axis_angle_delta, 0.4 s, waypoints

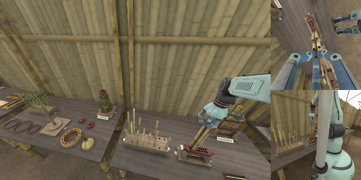R 455 -114 400, -1 2 -100, -59 81 2, 6, tips 0 -9 145, 9 6 146, -11 6 146. Base. Head 11 34. Camera 57 227 854, 82 16 -56, 19 -98 0

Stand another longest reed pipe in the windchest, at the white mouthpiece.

position: 0.0 0.0 0.0; rotation: -0.69 -0.33 0.65 0.1; gripper: 1.0; thumb: 0.0 -0.4 0.0; index: 0.2 0.1 0.0; middle: -0.2 0.1 0.0
